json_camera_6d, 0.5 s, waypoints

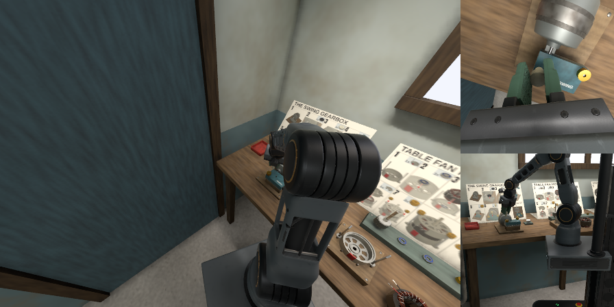R 207 42 716, 14 48 87, 92 26 -29, 20. Base. Camera 650, 0 -74 -67
{"arm": {"position": [0.207, 0.042, 0.716], "rotation": [0.368, -0.837, 0.405, 0.919, 0.262, -0.294], "gripper": 0.020}, "base": [0.000, 0.000, 0.000]}

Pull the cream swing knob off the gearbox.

{"arm": {"position": [0.163, 0.035, 0.825], "rotation": [0.368, -0.838, 0.404, 0.920, 0.263, -0.292], "gripper": 0.000}, "base": [0.000, 0.000, 0.000]}
